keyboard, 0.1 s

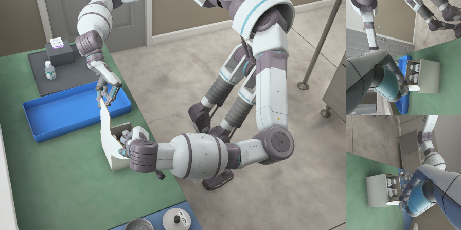R -218 1041 1020, -22 76 -61, 90 -8 -42, 0, tips 19 45 152, 26 61 153, 9 55 79. L -122 1045 812, -60 76 25, -29 9 -95, 0, tips 22 -45 152, 25 -62 154, 9 -56 78. Base. Camera 1234, 4 73 68, 100 -5 0

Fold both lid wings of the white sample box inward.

R> d6 s2 e2 l1 L> d3 w6 i1 q2
